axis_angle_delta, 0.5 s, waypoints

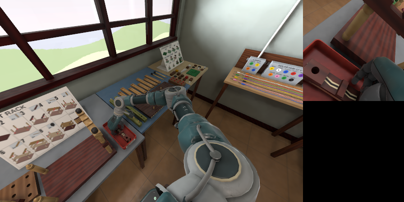R 530 -137 32, 1 -8 -100, -12 99 -8, 26, tips 15 19 124, 15 76 125, 7 44 74, -10 40 66, -21 39 59. Base. Camera 115 -59 670, 53 -48 -70, -67 -74 0

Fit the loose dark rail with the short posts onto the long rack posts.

position: 1.7 0.1 6.9; rotation: 0.04 0.03 -1.00 10.5; gripper: 2.6; thumb: 0.0 0.1 0.0; index: 0.0 0.0 0.0; middle: 0.0 0.0 0.0; ring: 0.0 0.0 0.0; little: 0.0 0.0 0.0
base: 0.0 0.0 0.0
